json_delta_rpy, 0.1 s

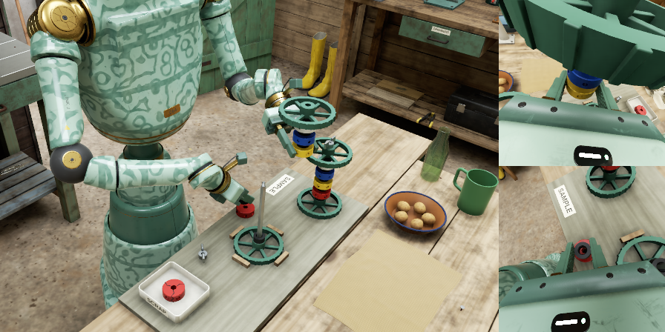R 416 10 79, 12 69 -71, 98 -18 -1, 29. L 558 44 283, 84 -38 -38, -42 -91 -1, 51. Base. Camera 1066 -805 939, -50 64 -59, 76 64 5

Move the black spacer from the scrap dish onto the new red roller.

{"right": {"position": {"x": 0.4, "y": 1.8, "z": -5.8}, "grip": 0.17}, "left": {"grip": 0.37}}
